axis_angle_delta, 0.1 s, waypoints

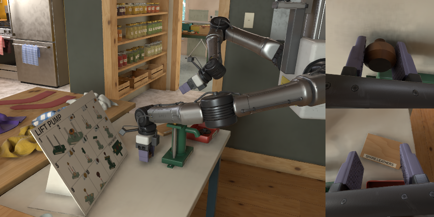R 494 -213 213, 75 -25 -62, -32 -95 0, 57. L 642 105 14, 0 0 -100, -33 -95 0, 41. Base. Camera 534 1226 617, 4 -94 -33, -100 -5 3

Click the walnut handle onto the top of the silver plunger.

right position: 0.0 0.0 0.0
left position: -0.1 -0.3 4.5; rotation: -0.34 0.23 0.91 0.4; gripper: 3.1
base: -0.1 0.0 0.0
